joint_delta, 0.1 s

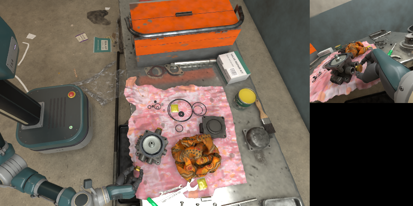R joints -10 35 30 85 100 -45 -7, 504 -440 50, 55 69 -47, 83 -52 21, 12, tips 16 27 124, 15 64 125, 7 45 63, -10 43 56, -22 42 51. Torso joints 357. Camera 553 -514 862, 8 40 -91, 99 -15 2

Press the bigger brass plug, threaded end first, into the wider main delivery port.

R499501501502500500501488t501514496i502487496m500500500r500500501l500500500
